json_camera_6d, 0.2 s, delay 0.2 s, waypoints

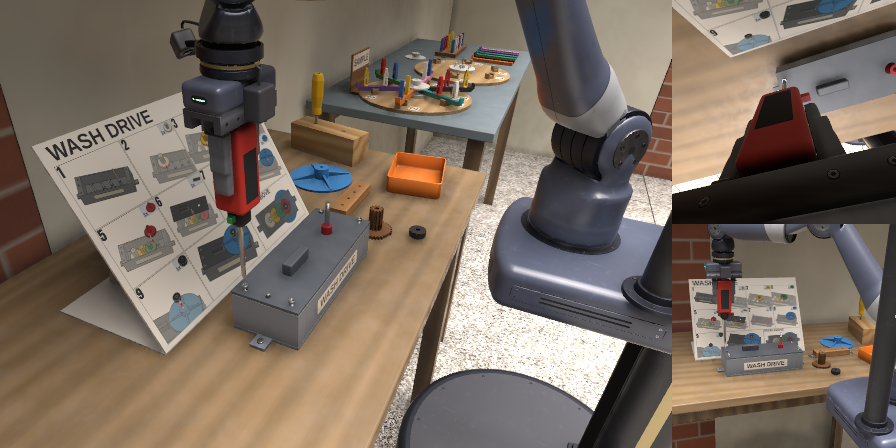R -117 -57 584, -5 85 53, 41 -46 79, 42. Base. Camera 493, 4 -86 -51
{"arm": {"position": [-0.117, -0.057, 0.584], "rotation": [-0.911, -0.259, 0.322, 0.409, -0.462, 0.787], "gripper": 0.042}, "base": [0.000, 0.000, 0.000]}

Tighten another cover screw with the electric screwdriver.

{"arm": {"position": [-0.118, -0.046, 0.590], "rotation": [-0.911, -0.259, 0.322, 0.409, -0.462, 0.787], "gripper": 0.032}, "base": [0.000, 0.000, 0.000]}
